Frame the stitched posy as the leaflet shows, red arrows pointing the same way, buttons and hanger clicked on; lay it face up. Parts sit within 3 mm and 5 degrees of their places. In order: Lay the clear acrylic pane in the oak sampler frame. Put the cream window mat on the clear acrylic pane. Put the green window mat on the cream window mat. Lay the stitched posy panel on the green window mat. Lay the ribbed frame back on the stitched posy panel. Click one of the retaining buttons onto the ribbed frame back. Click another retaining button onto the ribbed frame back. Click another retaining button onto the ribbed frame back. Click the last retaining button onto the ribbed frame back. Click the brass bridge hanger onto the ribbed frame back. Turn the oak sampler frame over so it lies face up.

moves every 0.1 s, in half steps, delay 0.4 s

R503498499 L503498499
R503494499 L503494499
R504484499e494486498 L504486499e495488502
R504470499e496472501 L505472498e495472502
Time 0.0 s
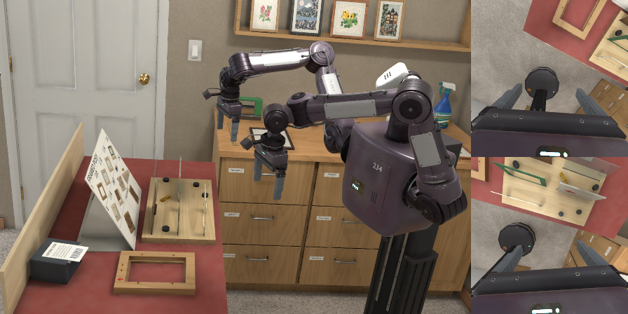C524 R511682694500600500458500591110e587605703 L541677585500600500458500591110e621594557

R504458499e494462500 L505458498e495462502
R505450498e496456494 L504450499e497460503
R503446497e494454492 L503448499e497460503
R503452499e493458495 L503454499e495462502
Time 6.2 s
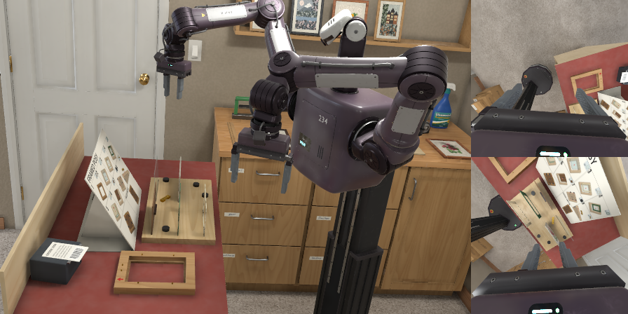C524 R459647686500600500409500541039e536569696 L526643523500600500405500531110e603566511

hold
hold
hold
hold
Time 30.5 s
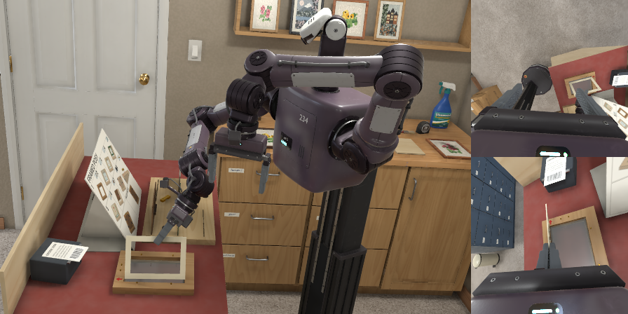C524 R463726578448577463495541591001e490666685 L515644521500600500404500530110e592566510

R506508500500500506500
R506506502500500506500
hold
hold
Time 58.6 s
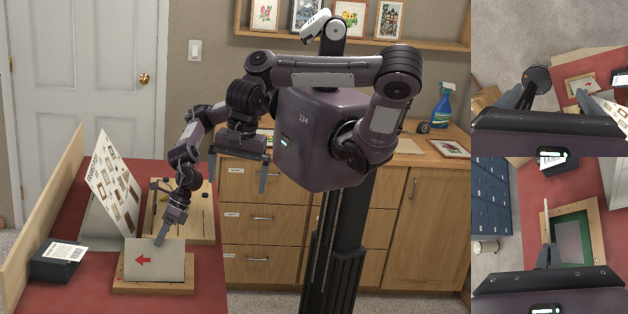C524 R464728578463584461495541591004e488664684 L515643521500600500404500530110e592566510

R503500499
R503502499500500500538
R503502499
hold
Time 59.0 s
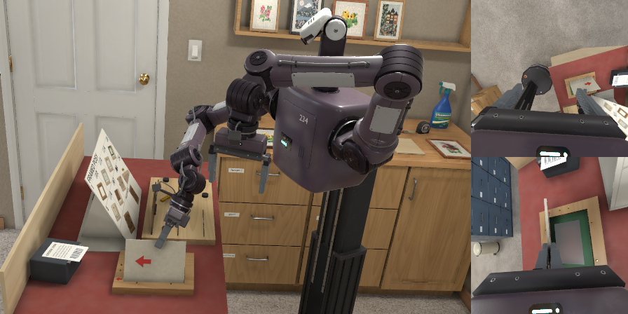C524 R464729578460583460494541591004e488665684 L515643521500600500404500530110e592566510

hold
hold
hold
R501500503
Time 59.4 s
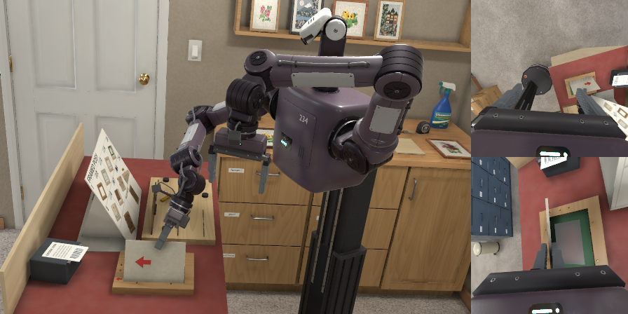C524 R464730578461583460494541591017e488665684 L515643521500600500404500530110e592566510

R501502509
R502506518
R501514526
R501520534
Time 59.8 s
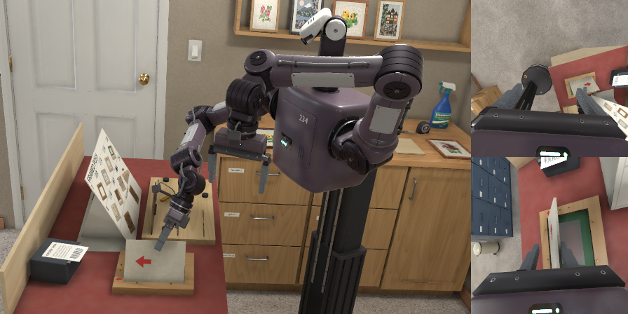C524 R464730578460583460494541591042e488665684 L515643521500600500404500530110e592566510

R501524534
R499526532
R500532525e505490515
R499534521
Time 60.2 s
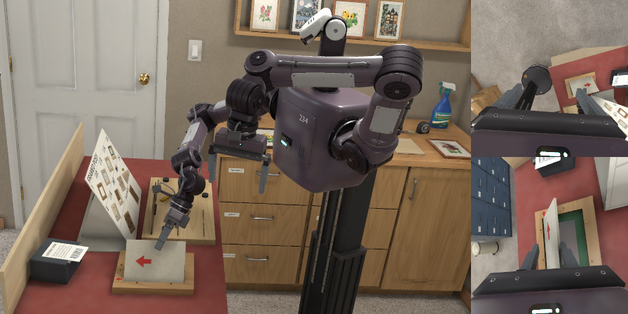C524 R464732582461583461494541591042e490664687 L515643521500600500404500530110e592566510

R500534517
R504534512
R503528510
R502524507
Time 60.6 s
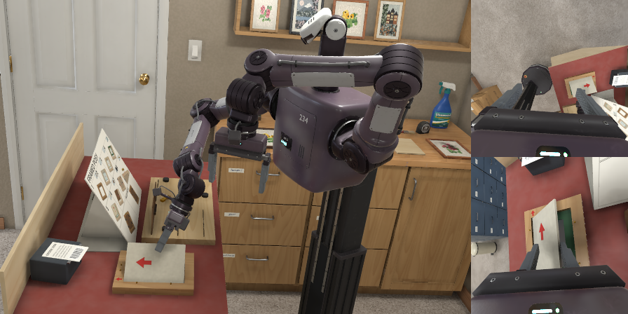C524 R464739588460583461494541591042e492662693 L515643521500600500404500530110e592566510

R503514510
R502506513
R500500517
R500500517
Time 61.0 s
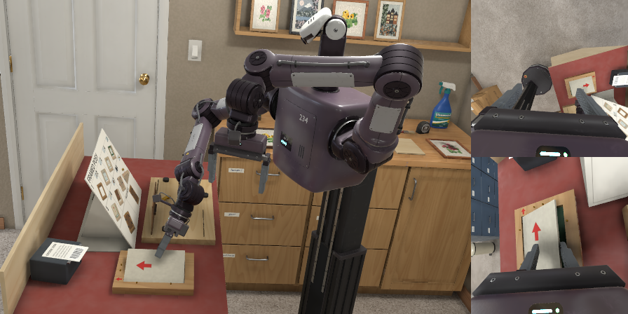C524 R464746591460583460494541591042e493662694 L515643521500600500404500530110e592566510

hold
hold
R502498501
hold
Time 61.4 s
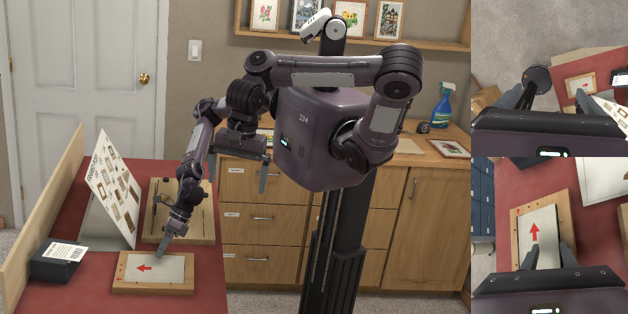C524 R463748594460583460494541591042e494662695 L515643521500600500404500530110e592566510

R502496501500498500496
R502486501501494503500
R501470503501486504500
R501446509501474509500
R500428517504464512500
R498422529506458513500
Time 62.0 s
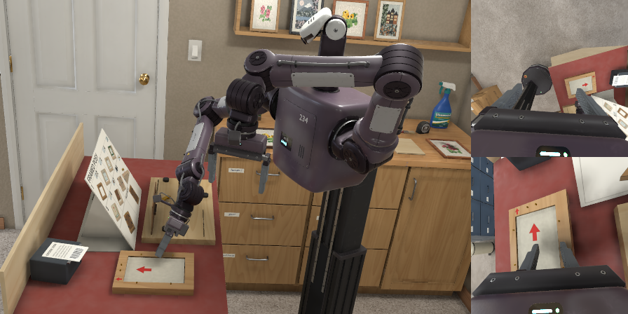C524 R463747595461583460494541591042e495661696 L515643521500600500404500530110e592566510

R494422540505454515500
R493430555505452515500
R491442567505454515500
R489452574504454514500
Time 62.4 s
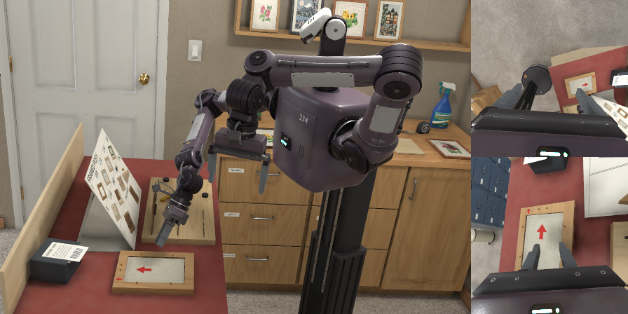C524 R463739596463581455478539589038e495653702 L515643521500600500404500530110e592566510

R487462580504452514500
R485474584505452515500
R486482586505454515500
R486490588505454515500
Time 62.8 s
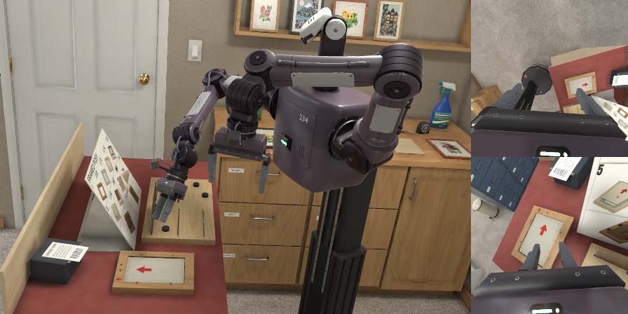C524 R461722608472580447441530575038e501637713 L515643521500600500404500530110e592566510

R485496590505454515500
R488502589505454515500e510492501
R486508588505454515500e505504504
R486516582505456515500e492510497
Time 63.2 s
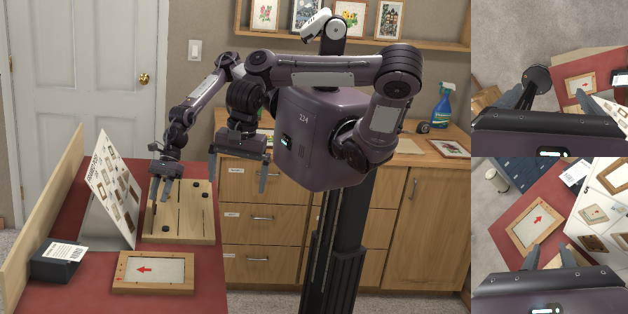C524 R457716627483579441416519550038e511623719 L515643521500600500404500530110e592566510

R490522571504458512500
R495520549504468508500
R496514528502482507500
R500508513502492505500
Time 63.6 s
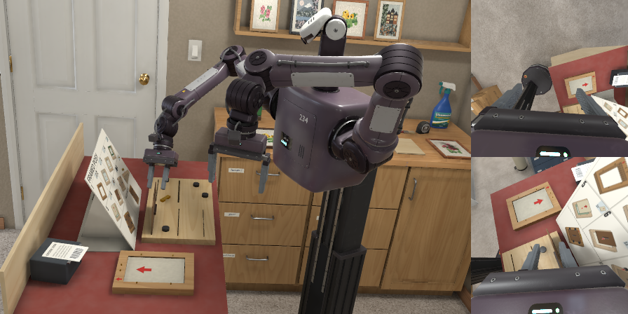C524 R454716647495580441402508518038e514619720 L515643521500600500404500530110e592566510

hold
hold
R504498499500500500500
R503498499
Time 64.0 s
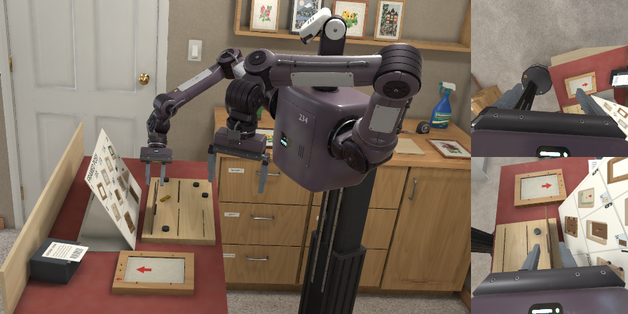C524 R451721659504581442400501494038e512621719 L515643521500600500404500530110e592566510

R503500499
R503508492
R503518484
R504528476
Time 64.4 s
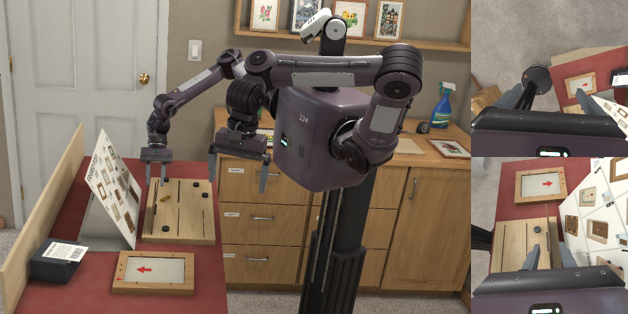C524 R451721659504582442400500493038e511622719 L515643521500600500404500530110e592566510

R506534472503500499462
R506530477
R503518484500500500500
R504508495
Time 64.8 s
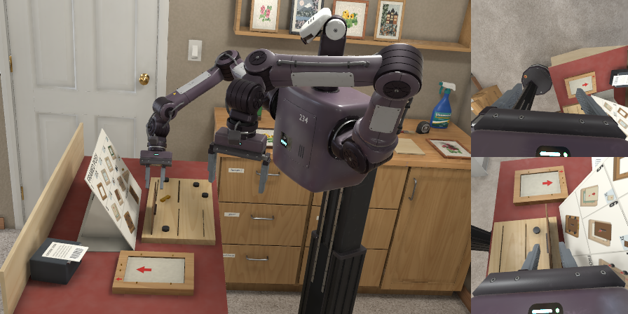C524 R451724657504582442400500493038e510623719 L515643521500600500404500530110e592566510

R504500499
hold
hold
hold
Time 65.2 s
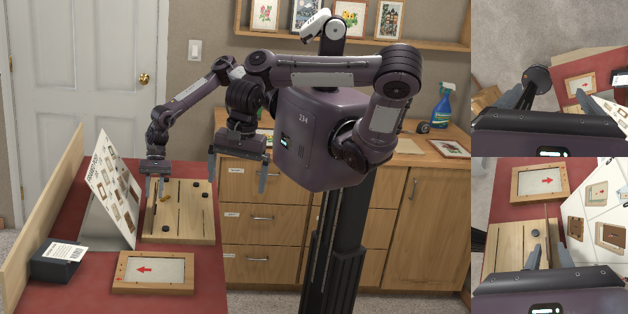C524 R451730653504582443400501493026e507628717 L515644521500600500404500530110e592566510

hold
R503498499
hold
hold
R503496497
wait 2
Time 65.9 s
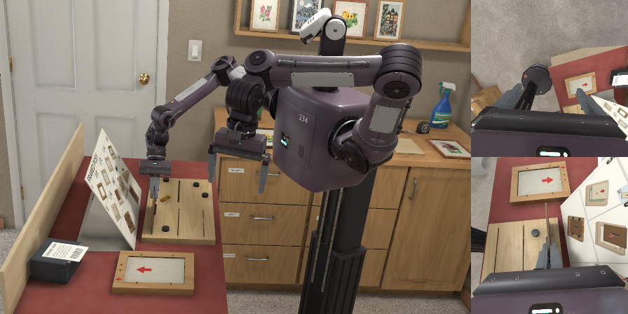C524 R452730653504582443400501493003e507628717 L515643521500600500404500530110e592566510

hold
R504488499
R504476499
R505462491498506499500
R505452480497512497500
R507456462496522494500
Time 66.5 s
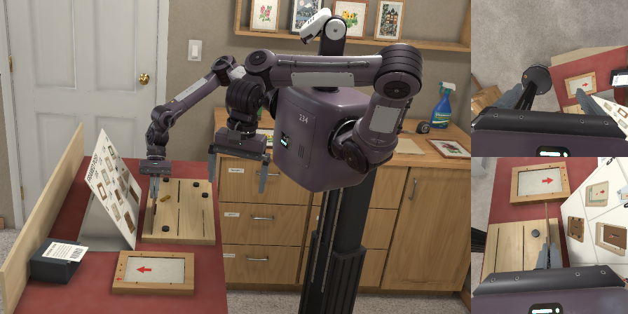C524 R452730653504582443400501493003e507628717 L515643521500600500404500530110e592566510

R511468451494530494500
R512478441492534493500
R511484438492534493500
R511488438492534493500
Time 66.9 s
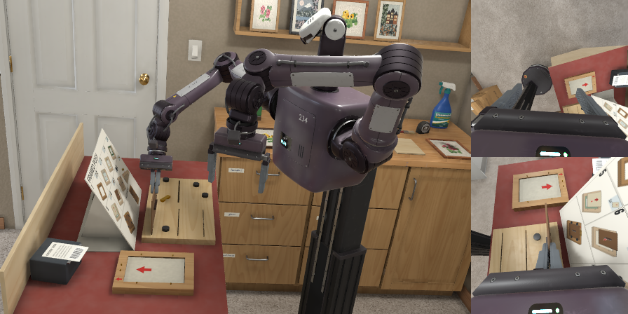C524 R452723651503581442400502498003e510624719 L515643521500600500404500530110e592566510

R512490436492534493500
R512490436494536494500
R514492437494536494500
R514492437492534493500
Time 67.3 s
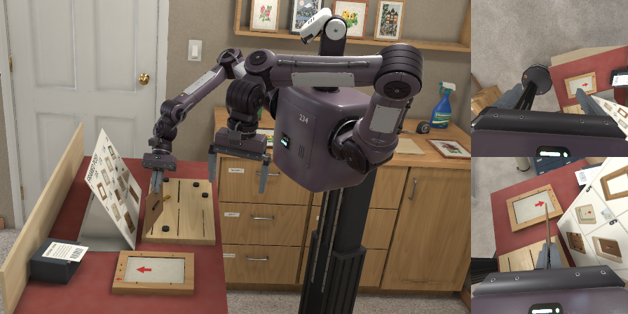C524 R454718640494579439402507518003e512621720 L515643521500600500404500530110e592566510

R511494438493534491500
R511496438493534491500
R511496438492536493500
R514496437494536494500
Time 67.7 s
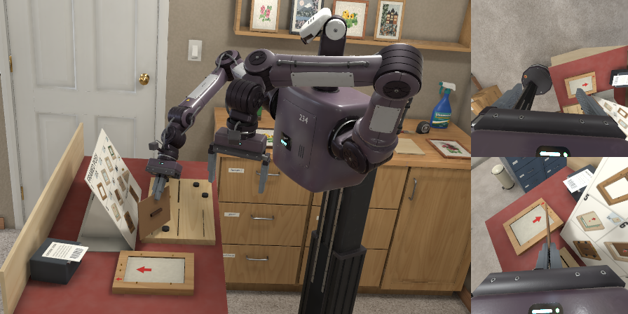C524 R456716625480576439413514546003e510624719 L515643521500600500404500530110e592566510

R514498437494534494500
R513500439492534493500
R515502440492534493500
R515504440494534492500e459560447
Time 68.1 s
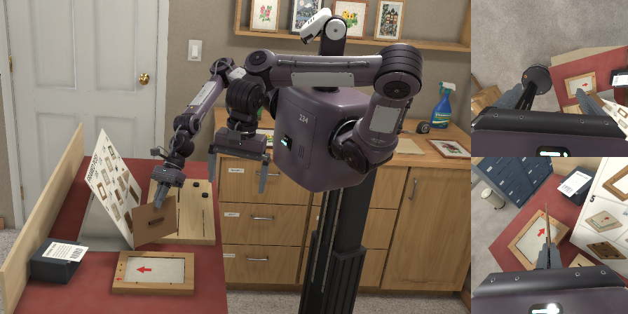C524 R458716611469575441429523567003e505631716 L515643521500600500404500530110e592566510

R512506441494534492500e460560439
R511510440494536494500e464564434
R513516445492536493500
R513522452492532493500
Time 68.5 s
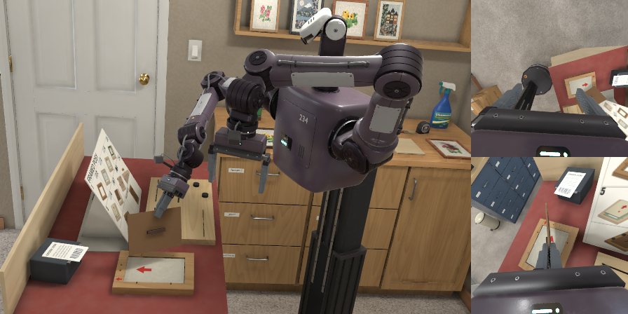C524 R460716598458574447451531582003e498643709 L515643521500600500404500530110e592566510

R510526459494530494500
R507522473498522495500
R507516487499514497500
R503508497498508499500
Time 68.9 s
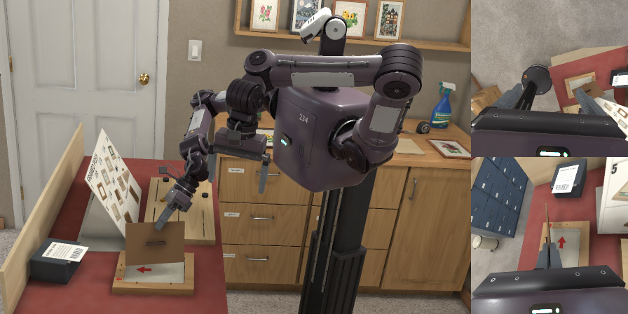C524 R463719585449574456476537590003e491656695 L515644521500600500404500530110e592565510

hold
hold
hold
hold
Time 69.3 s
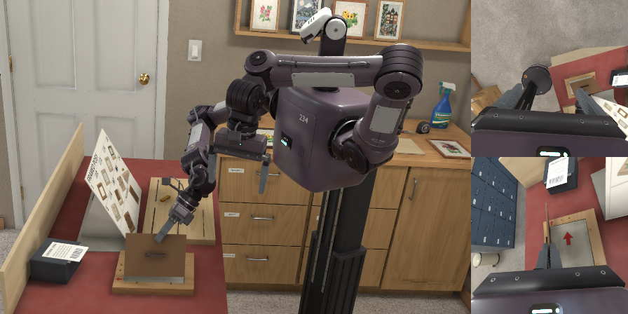C524 R464724578445575463494540591003e490666686 L515644521500600500404500530110e592565510

R503498499
hold
hold
hold
hold
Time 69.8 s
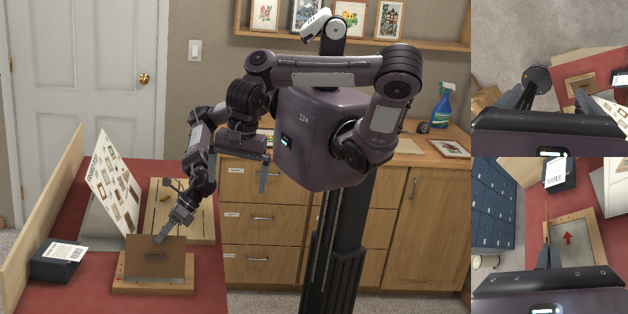C524 R464724578445575464495541591003e490666685 L515643521500600500404500530110e592565510

hold
R501506503499498497500
R499512502499498496500
R499512502499498496500
R500510500
R498506499
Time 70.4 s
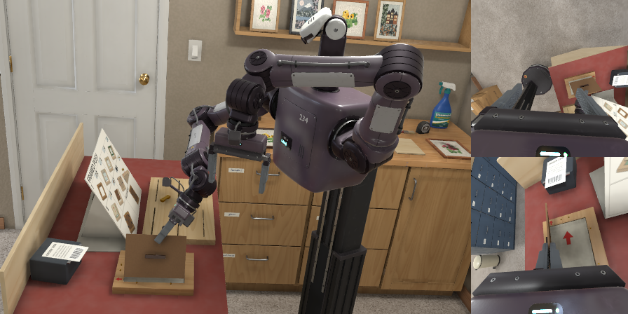C524 R464724578445575463495541591003e490666685 L515643521500600500404500530110e592565510

R498502499
R503502499501500504500
R505504498500500506500
R505502498
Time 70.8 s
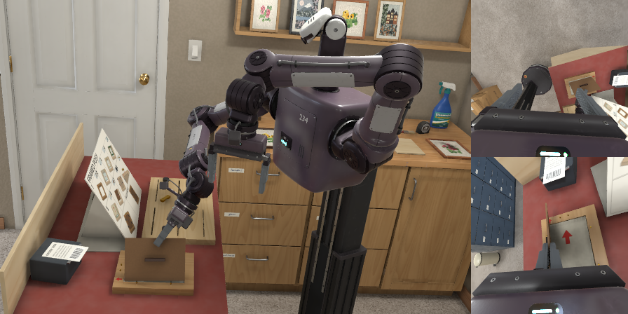C524 R463727578448577463495541591003e490666686 L515643521500600500404500530110e592565510

R504500501499500502500
hold
R502498501
R502498501500500500539
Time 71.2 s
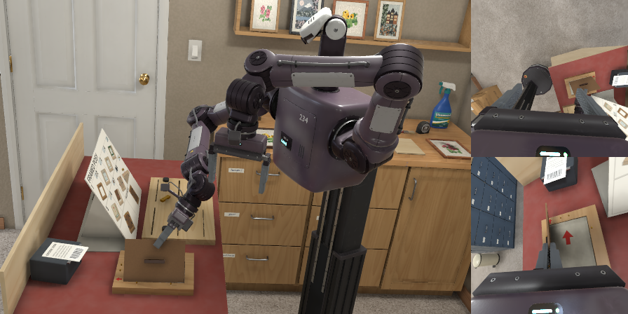C524 R463728578446575463494541591003e490666685 L515643521500600500404500530110e592565510

hold
hold
hold
hold
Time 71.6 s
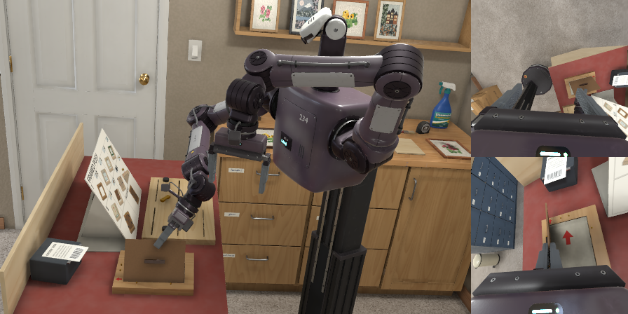C524 R464728578445575462493541591003e490665685 L515643521500600500404500530110e592565510

hold
R502500501
R501504509
R500508517
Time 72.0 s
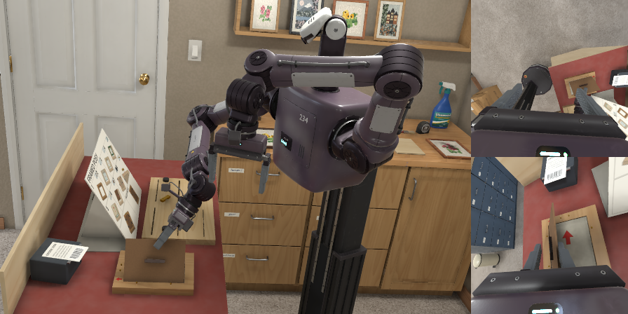C524 R464728578445575462493541591040e490665685 L515643521500600500404500530110e592565510

R501514526
R503520533
R501526534e500482519
R499530532
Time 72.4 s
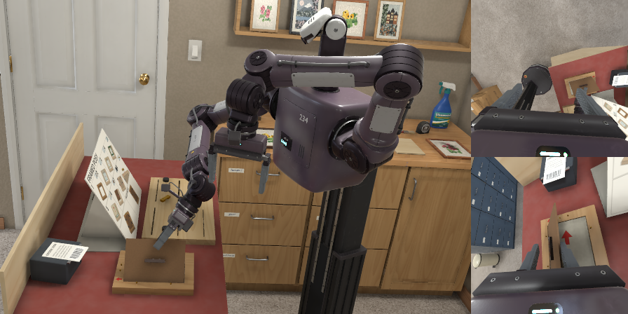C524 R463729579445575462493541591042e490665686 L515644521500600500404500530110e592565510

R500532525
R501536522
R502536518
R502534513
